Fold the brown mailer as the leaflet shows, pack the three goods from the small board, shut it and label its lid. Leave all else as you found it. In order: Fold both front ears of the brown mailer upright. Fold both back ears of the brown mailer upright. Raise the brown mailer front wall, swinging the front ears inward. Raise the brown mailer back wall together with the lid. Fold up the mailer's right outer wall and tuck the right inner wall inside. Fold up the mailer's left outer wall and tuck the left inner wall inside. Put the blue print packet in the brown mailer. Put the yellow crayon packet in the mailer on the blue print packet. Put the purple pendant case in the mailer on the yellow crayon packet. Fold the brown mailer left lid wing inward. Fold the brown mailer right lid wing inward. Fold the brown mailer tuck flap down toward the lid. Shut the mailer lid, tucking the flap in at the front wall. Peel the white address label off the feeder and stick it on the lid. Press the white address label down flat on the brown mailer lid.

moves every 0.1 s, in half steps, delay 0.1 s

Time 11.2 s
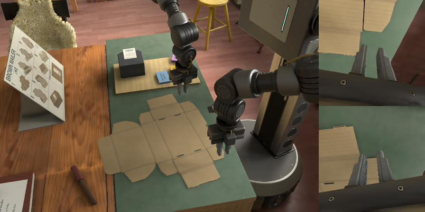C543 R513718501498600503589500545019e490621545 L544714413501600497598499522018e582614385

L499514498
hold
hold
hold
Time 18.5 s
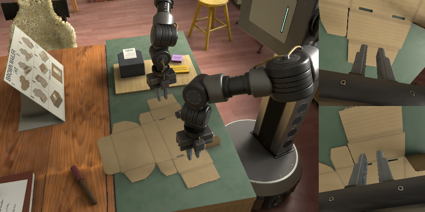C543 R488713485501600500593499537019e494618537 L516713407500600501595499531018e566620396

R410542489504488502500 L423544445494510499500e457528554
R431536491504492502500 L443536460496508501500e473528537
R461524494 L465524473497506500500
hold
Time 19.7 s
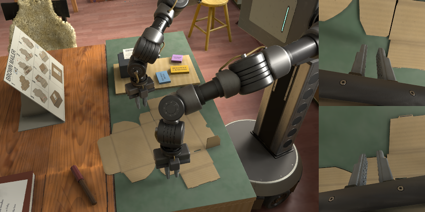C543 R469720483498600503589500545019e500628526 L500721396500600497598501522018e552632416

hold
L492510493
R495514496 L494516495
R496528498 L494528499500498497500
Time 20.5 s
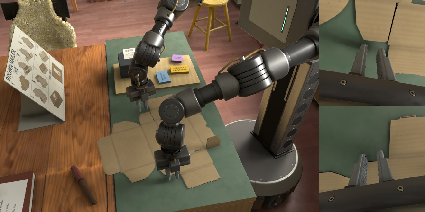C543 R469725484498600503589500545019e500631526 L500726397501600497598500522018e552635417

R495520494e485494521 L491520494
R496514491e487492519 L489514498
R495510486 L488514504
R497510482 L484514509
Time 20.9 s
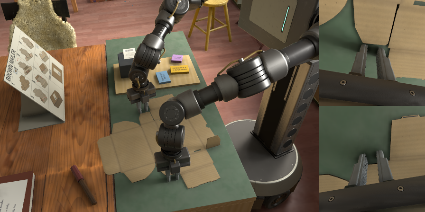C543 R470727483498600503589500545019e501634525 L500727397500600496597500522018e551637418

R498510484501500502500 L485512511500500500500
R497508485501500504500 L487512509497500502500e523470451
R499506486498498511500 L488510511494502509500e543464426
R501504487495496521500 L488506511491504519500
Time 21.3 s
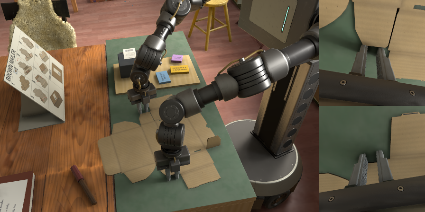C543 R470727482496600504590502544018e502635524 L500727398500600493597502523018e552637417

R502502486494494529500 L489504513489506525500
R502500486494494532500 L491502514488506528500
R504500485492494530500 L492502516487506529500
R503500483491494529500 L492500516487508529500
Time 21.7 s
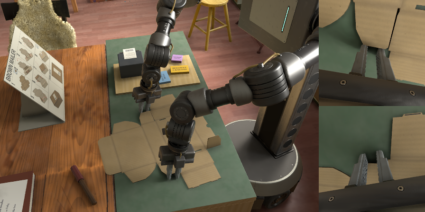C543 R470726483475597503586521546018e498630529 L500726398484597482596520520018e561632403

R504500482492498523500 L490500517492502523500
R506502481491506512500 L490502517502494513500
R506504481492512499500 L490504517506488505500
R506506481491516494500 L489506518510486503500
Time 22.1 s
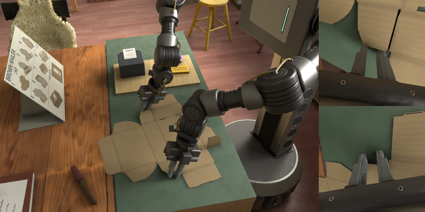C543 R470725482459591501582537544018e498629529 L500725399469591473591536519018e566632397

R506504481487512492500 L489504518515488504500
R504498482478504491500 L487496517525496507500
R505488479473500487500 L487488517529500506500
R506478478475500483500 L485480521528502504500
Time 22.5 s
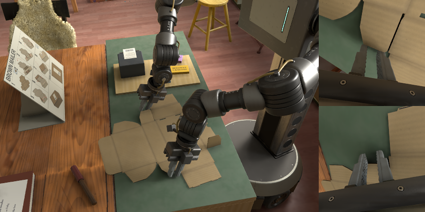C543 R471724482461592498587537533018e496629533 L500724399469593478588536530018e568632395

R507476472480498480500 L483476525528502497500
R508476467485496473500 L481476529529504489500
R509480458488494467500 L478482534530506483500
R510486453493494463500 L474488539529506479500
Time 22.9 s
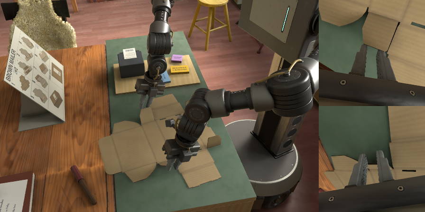C543 R472718479474595484591530529019e491626541 L499718403471596496589528536018e570629393

R511496447500494466500 L473496545524504475500
R511506445503496470500 L472504546515504474500
R511514445505496476500 L473514545511504477500
R510524446505498484500 L474524546507502485500e469492542
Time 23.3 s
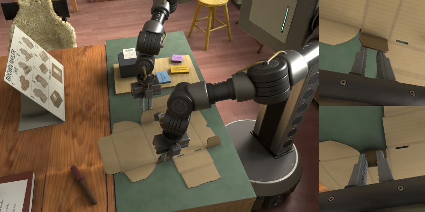C543 R475716469498598482594508533019e496628533 L495716412487598513593507535018e558629406

R508532450 L476532542503500490500
R505540456e523506473 L479540533
R499542468e508502491 L482542523
R495540476 L485538513
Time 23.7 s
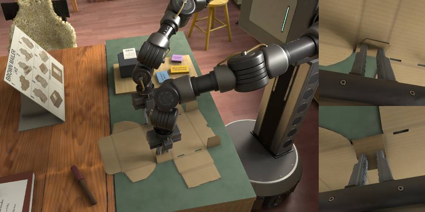C543 R479720459505598483594500534019e507634517 L492720422494598516594500535018e550633420

R493536483 L486534505
R489534485 L488532501
R489528488 L490526500
hold
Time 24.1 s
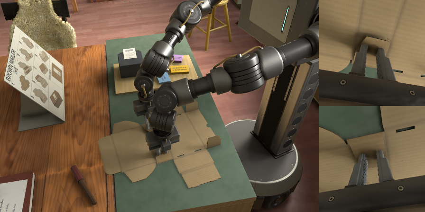C543 R480725457505598483594501534018e512640513 L491725424494599516594500535018e549637423

R490520490
L490520497
hold
hold
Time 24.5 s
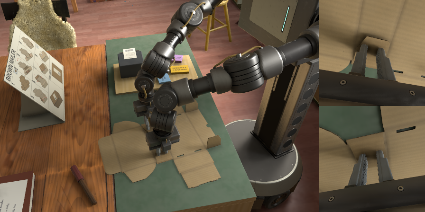C543 R480725457505598483594501534018e513640513 L491725424494599516594500535018e549637423

R488506497 L492506493
R483478507 L497480482
R477458522 L501460464502500499500
R475456541 L506456451
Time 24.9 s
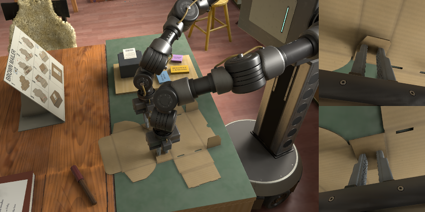C543 R479723458505599484594501534019e509637515 L491723423495599516594500535018e549635421

R477464547500500497500 L511466447
R476468542 L509472448
R504468536504500499481 L514472472500500497540
R557464530511500502500 L525464514499500496540
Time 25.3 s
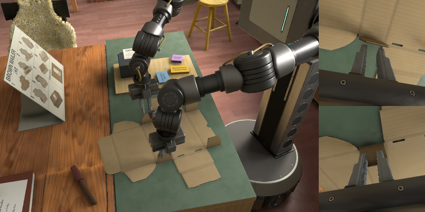C543 R476713468506598483594500534019e498627528 L494714414494598516594500534018e553629413

R607464531515500504500 L543466555498500497540
R643474536519500506500e491446524 L558476586496500498540
R654490541519500506500e502452503 L556508593496500498540
R654502544515498504500e514454485 L535548586499502498534
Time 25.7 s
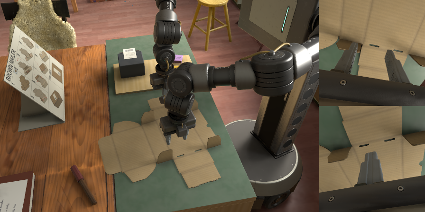C543 R500705476501600494594501534000e494618535 L506706426495599514594500534058e561622403

R634510541510500500500e516472478 L515568568
R608516535e513490481 L505564551
R572514524503500498500 L499544533
R534510512 L498524514
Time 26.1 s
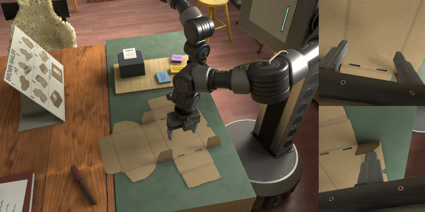C543 R527706484500600499594501534000e497614532 L510718439496599513594499534085e560628403

hold
hold
hold
R500520497 L500528500
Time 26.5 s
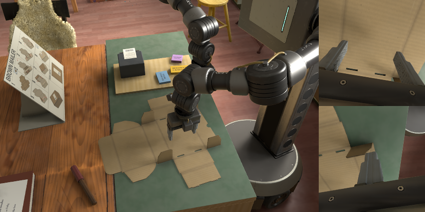C543 R529707485500600500594500534000e497615531 L510719440496599514594499534085e560630404

R502534499 L503550500500498500500
R502540499 L503554500
R499534496 L499542498
R487518492 L497526500
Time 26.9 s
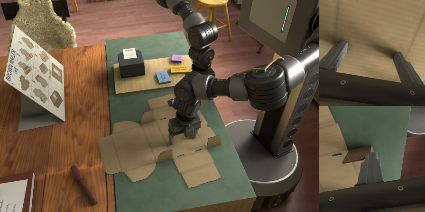C543 R529713485500600500594500534000e497619530 L511726440495599513594500535084e560635404

R471500487
R460492482
R454492482
R450498479
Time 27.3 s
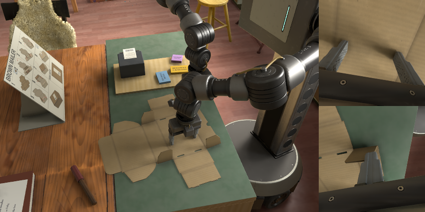C543 R525711483501600500594499534000e497619530 L511727440495599513594500535084e560636405

R449504481
R449512481
R449518481
R451522481
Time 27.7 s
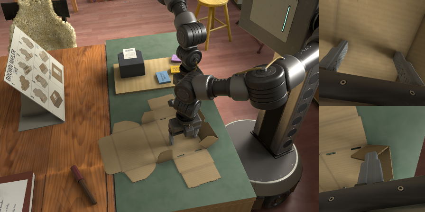C543 R517709480500600500594500534000e497617531 L511727440495599513594500535084e560636405

R454526482e502492499
R457530485
R462532486 L497518500500500497460
R469536488 L497494500500500497460
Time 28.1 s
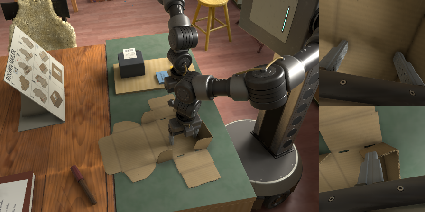C543 R508711477500600500594500534000e497618530 L511727440495599513594500535084e560636405

R477536492 L497462500502500499460e512454476
R490530497 L492426496500500500500e514430475
L489410485497500500469e515420479
R506520501 L471428457493500500500
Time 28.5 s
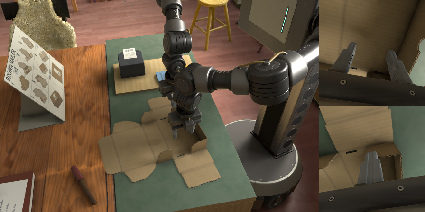C543 R504714475500600500594500534000e498620529 L510716440495599513594500535050e560629403

L447454425488500501500
L435484408484500499500
L433500405484500499500
L443510423487500499500
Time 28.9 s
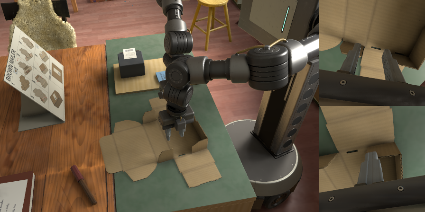C543 R504714476500600500594500534000e498620529 L501706424495600504594504534040e558620406

L457510442490500500500
L474510467
L485508486497498500500
L491508494
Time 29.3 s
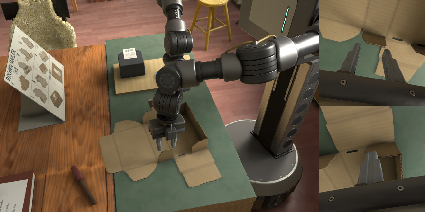C543 R504714476500600500594500534000e498620529 L495706415494600498594506534040e553621413

hold
L493510498
L494524499500502500500
L493536500500504500500
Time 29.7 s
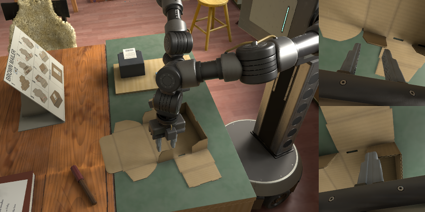C543 R504714476500600500594500534000e498620529 L495707415494600497594507534040e553622414

L493540500
L492534499
L493528498
L495530496
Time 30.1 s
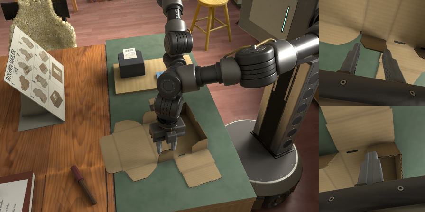C543 R504714476500600500594500534000e498620529 L495711415493600497594507533040e553625414

L500530497
L509528498
L517528503
L522528503500500500500
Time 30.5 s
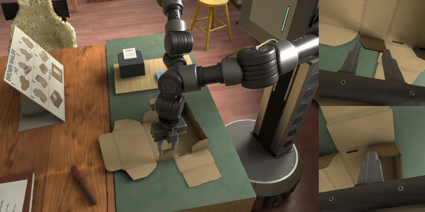C543 R504714476500600499594501534000e498620529 L496711416493600498594507533039e554625412

L522530503495500511500
L520528503491500522500e564488418
L520528503490502530500e570492419
L520530503489502533500e567500429
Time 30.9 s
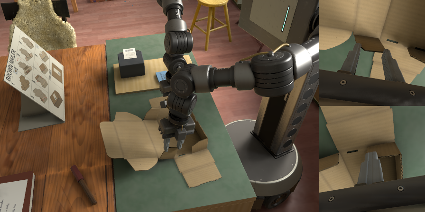C543 R504714476499600499594501534000e498620529 L500711417485599494593516533039e561623403

L517530503488500534500e559506442
L517532503488500534500
L514532502489500533500
L514534502490500530500
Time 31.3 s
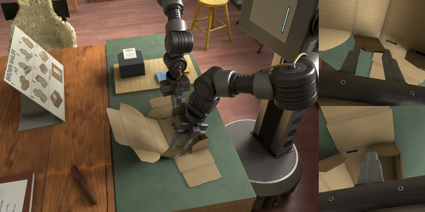C543 R504714476499600499594501534000e498620529 L505711419457589485584545529040e571625392

L517532503492500523500
L517530503495500514500
L518526504504500492500
L518522504510500470495
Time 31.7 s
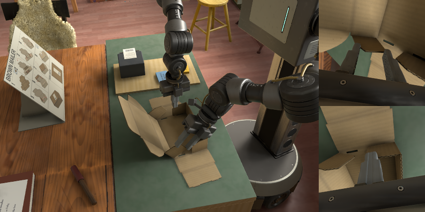C543 R504714476500600500594501534000e498620529 L509713421443580480575560527042e577630387

L517518503513500461500
L514518502512502459492
L513518501513502461500e479466515
L510516500513500461495
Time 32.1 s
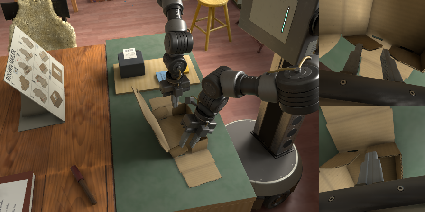C543 R504714476499600499594501534000e498620529 L513713422464592488587538530034e574626389

L510516500513500461500
L508516501513500461500
L508518501513500463500
L510522503511498467500
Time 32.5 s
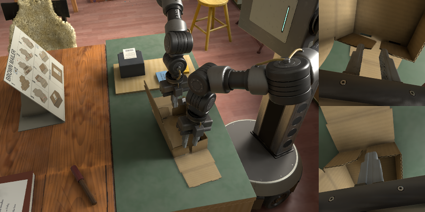C543 R504714476500600500594501534000e498620529 L516713423488599497594512532029e568622395

L508528501506498478500
R500514500 L504534499
R500494503502498499500 L502532499
R498476511503492498500
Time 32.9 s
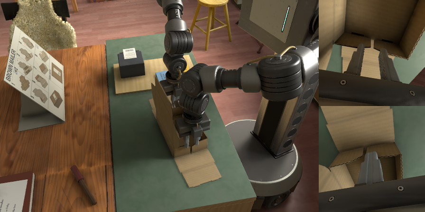C543 R504714476499600499594501534000e498620529 L518714424499600500594501533027e564623399

R485480533502470499500
R469498555500448497500
R460510567500434497500
R457514566502428499500
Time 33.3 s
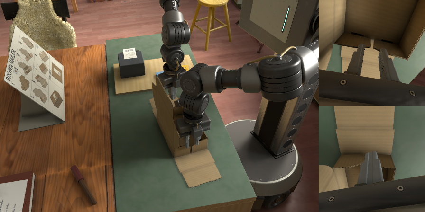C543 R501710485500600500582500558000e494615536 L518714424499600500594501533027e564623399

R454518559502426499500e480464557
R454520549502426499500
R452522543502426499500
R451522538500428500500
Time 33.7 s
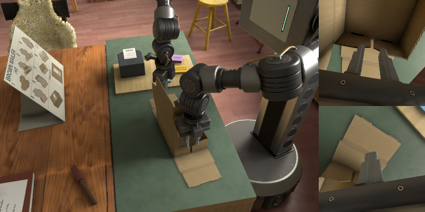C543 R493712498500600500540500592000e490612546 L518714424499600500594500533027e564623399

R452524530500430500500
R455528523502434499500e489498535
R459532515504438499500e493506520
R463532510506442501500e495510514
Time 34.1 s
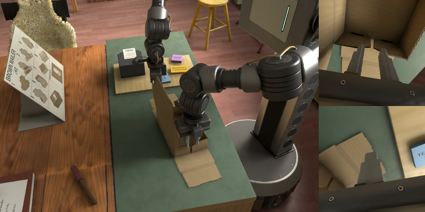C543 R484716505500600501491499600000e488613552 L518714424499600500594500533027e564623399

R470530502506452501500e495506514
R474526499503462500500e495504514
R483518497502478499500e497494512
Re496486515
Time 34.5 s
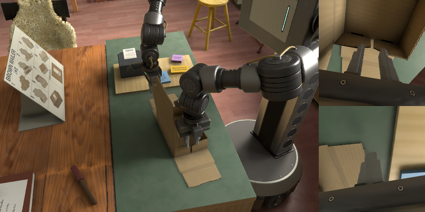C543 R479721507499600503458497591000e488618551 L518714424499600500594500533027e564623399

hold
hold
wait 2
R492508496
R489508495
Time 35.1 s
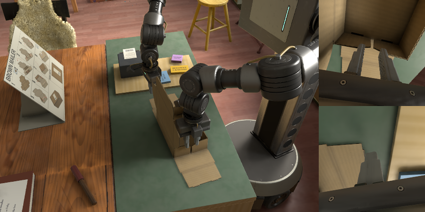C543 R479721507499600503458497591000e487619551 L518714424499600500594500533027e564623399

hold
R494508495
hold
hold
R498524497
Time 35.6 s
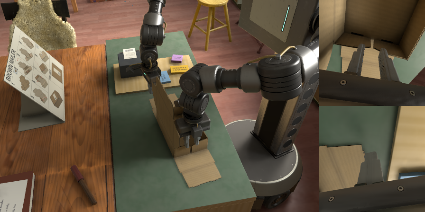C543 R478721507499600503458497591000e488619551 L518714424499600500594500533027e564623399

R502540499500502500500
R500540497
R498530494
R497520490
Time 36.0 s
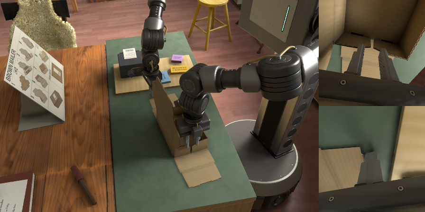C543 R480727507499600503459497591000e487622551 L518714424500600500594500533027e564623399

R498512487
R497510482502500499500
R499510478
R499508481498500504500
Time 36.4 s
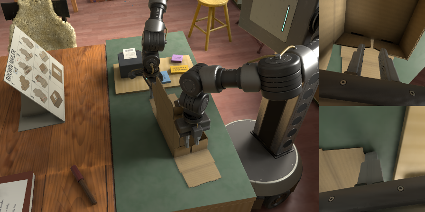C543 R480727506499600504459496591000e488624549 L518714424499600500594500533027e564623399

R500508483493498510500
R498508484490498517500e491486529
R500508483489498523500e489496535 L499530496
R500506483487496527500
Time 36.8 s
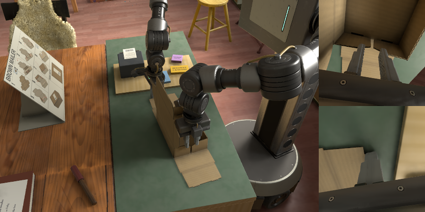C543 R480727506488599501459494591000e488623551 L518714424499600500594501533027e564623399

R500506483487496527500
R500506483489496525500
R500504483489498523500
R503502483491510514500
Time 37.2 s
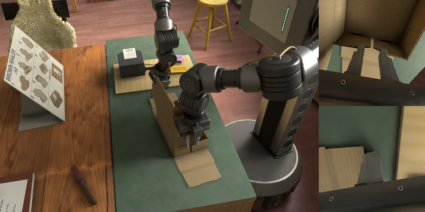C543 R480727506467594494460492591000e487624553 L518714424500600500594500533027e564623398

R504498482490520503500
R503488480486516495500
R503478478482506489500
R503474478474500485500
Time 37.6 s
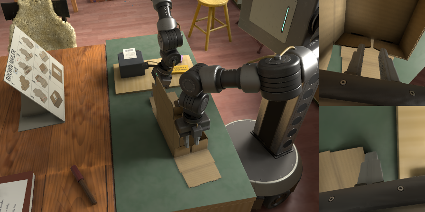C543 R480724505464593491470497595000e487624553 L518714424500600500594500533027e564623398

R503472478467500482500
R502472476463500483500
R504474475462498486500
R503476473462498486500
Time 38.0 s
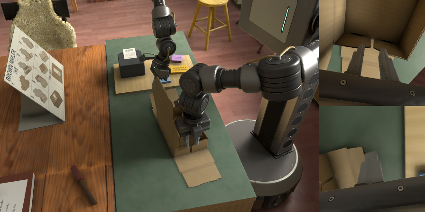C543 R481717502473591470471523593000e484623570 L518714424500600500594500533027e564623398

R504478472462498486510e497508591
R504482472462498486508e501512586
R504486472463498487522
R503492470463498487500
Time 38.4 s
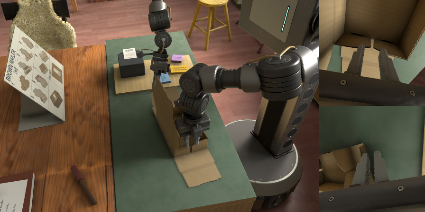C543 R483711498482582445474549583006e483626586 L518714424499600500594500533027e564623399

R502496466466500490537
R504512465478506501500
R506522461494512512525
R508520460506512518500
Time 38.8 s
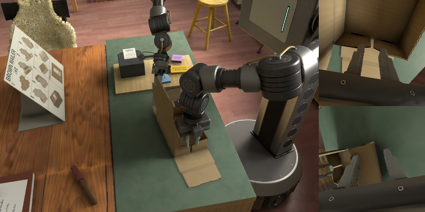C543 R485710492482570431476565572050e485635595 L518714424500600500594500533027e564623398

R506508464511510519511 L499530496
R505500466512510516500
R506496468511508515500
R505498466508504511500
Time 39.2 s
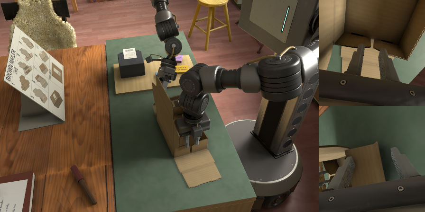C543 R488710485468571437475558578068e484636583 L518714424499600500594500533027e564623399

R506500464506504508500
R506504461508504507500e503472433
R506506458508502507495
R507510455508502507500
